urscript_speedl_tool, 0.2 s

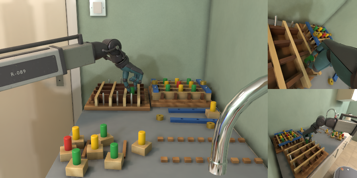R -3 334 1116, 3 100 -1, 83 -2 56, 2, tips 16 30 122, 16 61 122, 7 33 70, -8 28 64, -17 31 56. Base. Camera 1338, 0 29 96, 100 -1 0

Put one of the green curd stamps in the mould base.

speedl(in_tool([0.000, 0.000, 0.008, 0.00, 0.00, 0.00]), a=5)
rq_move(255)
set_thumb([-0.005, -0.052, 0.020])
set_index([-0.005, 0.036, 0.013])
set_middle([0.000, 0.000, 0.000])
set_ring([0.000, 0.000, 0.000])
set_little([0.000, 0.000, 0.000])
set_base([0.000, 0.000, 0.00])
